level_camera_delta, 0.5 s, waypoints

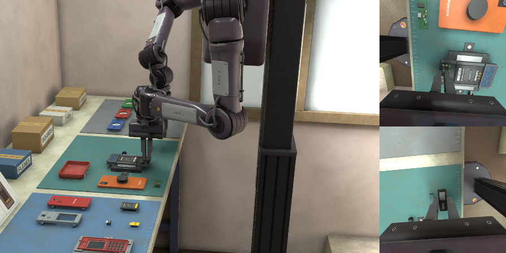R -83 715 1810, 0 100 0, 100 0 -9, 19. L -123 736 1652, 0 100 0, -100 0 10, 6. Base. Camera 775, 1 36 93, 100 -3 0

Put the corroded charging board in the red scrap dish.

R500500500500502500481 L427481480501499500494 B500500500
